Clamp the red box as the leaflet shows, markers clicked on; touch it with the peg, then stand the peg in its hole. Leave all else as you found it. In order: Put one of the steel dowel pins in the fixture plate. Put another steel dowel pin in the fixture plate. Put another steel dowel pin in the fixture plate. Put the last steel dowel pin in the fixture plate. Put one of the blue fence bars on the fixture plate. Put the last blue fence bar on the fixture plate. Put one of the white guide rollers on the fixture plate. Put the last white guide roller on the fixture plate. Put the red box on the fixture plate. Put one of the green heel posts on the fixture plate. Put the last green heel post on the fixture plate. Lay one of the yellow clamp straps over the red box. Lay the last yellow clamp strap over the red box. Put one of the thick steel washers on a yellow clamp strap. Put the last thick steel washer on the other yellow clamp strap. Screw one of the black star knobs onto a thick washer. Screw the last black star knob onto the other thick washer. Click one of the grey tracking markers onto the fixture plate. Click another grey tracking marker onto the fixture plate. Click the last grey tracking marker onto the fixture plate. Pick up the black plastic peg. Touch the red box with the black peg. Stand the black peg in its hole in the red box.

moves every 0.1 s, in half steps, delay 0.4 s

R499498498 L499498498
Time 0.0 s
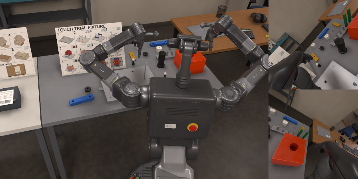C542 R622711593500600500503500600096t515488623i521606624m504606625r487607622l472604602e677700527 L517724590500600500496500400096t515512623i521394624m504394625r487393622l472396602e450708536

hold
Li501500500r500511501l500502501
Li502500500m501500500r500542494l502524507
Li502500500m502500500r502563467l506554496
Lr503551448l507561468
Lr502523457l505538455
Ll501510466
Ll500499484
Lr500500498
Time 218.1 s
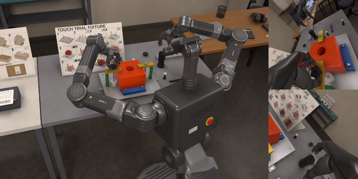C542 R555726607500600499433501574068t515505626i523587626m506588625r490540566l478539559e648689572 L479729557500600501429501429036t521479624i525426626m504430626r490457556l478458551e445710472

R438540602503472501500t500503500i500499500m500499500r499500500l500500501 L489462474500476500500r500500504
R445550588503472501500t500503500l500500501 L482478460500462500500r500500504l500500502
R453572571503470503500t500501499r500500501 L477484449500450500500t499500500r500500502l500500502e478486431
R466590548501472502500t500499500m500499500 L473492444500442500500r500500502
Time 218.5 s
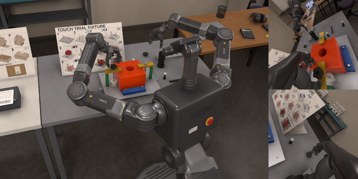C542 R542735629501600499419501558066t515504625i523584626m506585625r491540566l479539559e630693579 L478723557500600501430501428054t517488624i524419626m505419626r490459560l478460554e446707473

R486590524503480501500t500504500i500498500m500497500r500501498l501500499 L472494442499440498500
R498568505503488501500t500501500i501500500m500499500r500501500l501500500e481536502 L474494441499440498500r500500501l501500502
R504536498t500505500i500498500m500498500r500500499l500500499 L474492441500438500500r500501501
Rt499500500i500502500m500502500r500500501l500500501 L474492441500440500500
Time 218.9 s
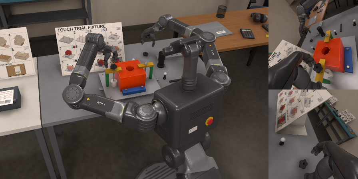C542 R532749644500600499409501541062t515507625i523584626m506584625r490540566l478539560e610704582 L474720548499600501457501410055t515488624i524418626m506419626r490459564l478461557e441705460

R501498497 L474492441499440498500r500501501
Rt500499500 L472494442497440499500
L473494444497440499500
L475494448500444500500
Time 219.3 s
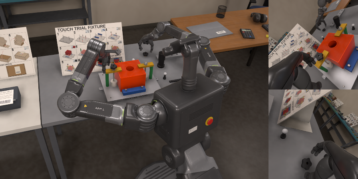C542 R532758645500600500407500536057t515510625i524583626m506582625r490540566l479539559e608709582 L468719537500600501498501400055t515488624i524418626m506419626r490460566l479461559e439703446

Rl500500499 L480494454500450500500e501490473
L487494464498464501500e502488486
L494496481498482501500e501492493
hold
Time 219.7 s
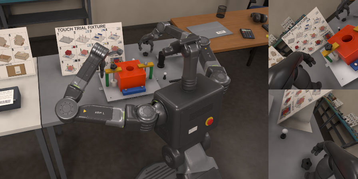C542 R532758645500600500407500536060t515510625i524584626m506584625r490540566l479539560e608709582 L462718526500600501538500407055t515488624i524418626m506419626r490460566l479461559e439702438

L502500499500500500500
hold
hold
hold
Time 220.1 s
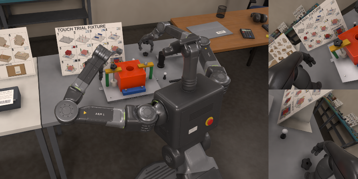C542 R532758645500600500407500536060t515510625i524584626m506584625r490540566l479539559e608709582 L460718521500600500552500415055t515488624i524418626m506419626r490460566l479461559e440701435

R502496499
R502496499 L504498498
hold
R501496497
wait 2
R501510497t500501500i500498500m500498500
R503524497t500504500i500496500m500495500
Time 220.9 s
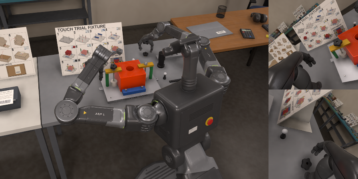C542 R531758645500600500407500536060t515510625i524584626m506584625r490540566l479539559e608709582 L461718521500600500552500415055t515488624i524418626m506419626r490460566l479461559e440701435

R503534497i500496500
R503532497t500504500i500495500m500495500
R501524497t500504500i500495500m500495500
R501516497500502500500t500504500i500495500m500495500
Rt500504500i500495500m500495500
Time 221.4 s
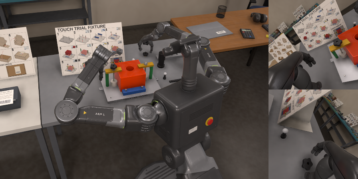C542 R532761645500600500407500536055t515512625i524582626m506581625r490540566l479539559e608711582 L461718521500600500552500415055t515488624i524418626m506419626r490460566l479461559e440701435

R501500497t500504500i500494500m500495500
Rt500504500i500494500m500495500
Rt500505500i500494500m500495500
Rt500501500i500494500m500495500
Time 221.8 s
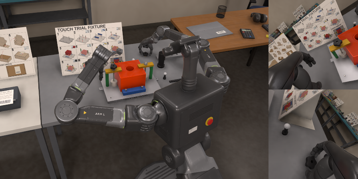C542 R532766645500600500407500537046t515516625i524577626m506576625r490540566l479539559e609713582 L461718521500600500552500415055t515488624i524418626m506419626r490460566l479461559e440701435

Rt500505499i500498499m500499499
Rt500512497i499496498m500496498r500500498l500500498
Rt501520496i499494498m500494498r500500497
Ri499492498m500492498r500500497l501500497
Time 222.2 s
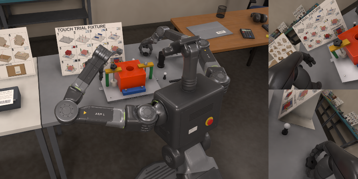C542 R532766645500600500407500537036t515519625i524569626m506570626r490540566l479539559e609713582 L461718521500600500552500415055t515488624i524418626m506419626r490460566l479461559e440701435

Ri499490498r500500497
Rm499491497r500500497l501501498
R502484499t502517496r500500497l501501498
R502458499r500500497l500500498
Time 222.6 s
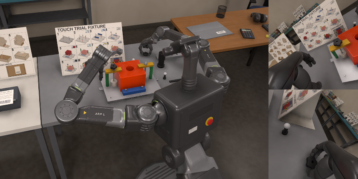C542 R532766645500600500407500537034t515522624i524570625m507570625r490540564l479539557e609713582 L461718521500600500552500415055t515488624i524418626m506419626r490460566l479461559e440701435

R499438478500502500500l500500498
R498434442500508500500t501515497i499492499m500493498r500501497l500500498e552450499
R497438409500512500500t501512498i499493499m500494498l500501498e570440495
R498438392500516500500t501514497i499492498m500493498
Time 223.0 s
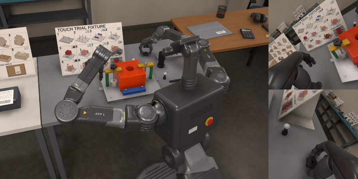C542 R532763645500600500407500537033t515521624i524569625m506570625r490540560l479540554e609712582 L461718521500600500552500415055t515488624i524418626m506419626r490460566l479461559e440701435

R496436382498516501500t502516497i499491498r499501498l500501499 L502498499
R495438380498516501500t502518496m500491497l500501499
R494436382498516501500i499491498r500501499
R494434382498518501500r500502499e515446485 Le499500503
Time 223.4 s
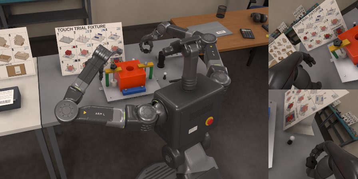C542 R531750630500600500410500544034t515521624i524569626m506570625r490541557l479541552e621700581 L461718521500600500552500415055t515488624i524418626m506419626r490460566l479461559e440700435

R493432381499518498500m500492497e505440482
R495436380499516498500e496444482 Le502502504
R493432381500516500500e489442481 L502496499500500500500
R496436382497516499500e480444480
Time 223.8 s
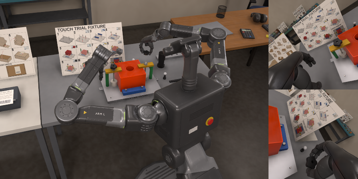C542 R529738606499600500416499554033t515521624i524569626m506569625r490542556l478542551e628690578 L461718521500600500552500415055t515488624i524418626m506419626r490460566l479461559e440700435

R496450397497516499500e476448480 L502498499
R497480425497512499500e477468488
R500506454
R500506480500502500500
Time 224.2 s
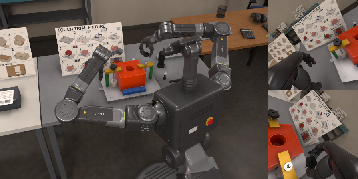C542 R528725583499600501423499564033t515521624i524569626m506569625r490543556l478542551e627679574 L461718521500600500552500415055t515488624i524418626m506419626r490460566l479461559e440701436

R502502495500500500500
R502498499
hold
hold
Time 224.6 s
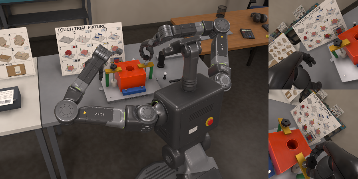C542 R527724572500600500427500568033t515521624i524569626m506569625r490543556l478542551e624675573 L461718521500600500552500415055t515488624i524418626m506419626r490460566l479461559e440700436

hold
R502500499
R502504499
R502508499
R502510499
R502512499
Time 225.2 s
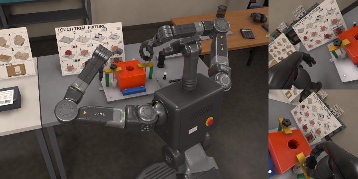C542 R527724572500600500426500568033t515521624i524569626m506569625r490543556l478542551e623675573 L461718521500600500552500415055t515488624i524418626m506419626r490460566l479461559e440700436

R502512499
R502510499
R502510499
R504508498
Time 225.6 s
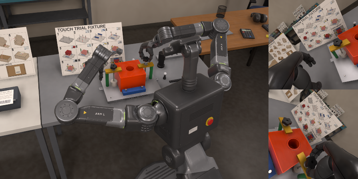C542 R527726572500600500426500568033t515521624i524569626m506569625r490543556l478542551e623676573 L461718521500600500552500415055t515488624i524418626m506419626r490460566l479461559e440700436

hold
hold
hold
hold
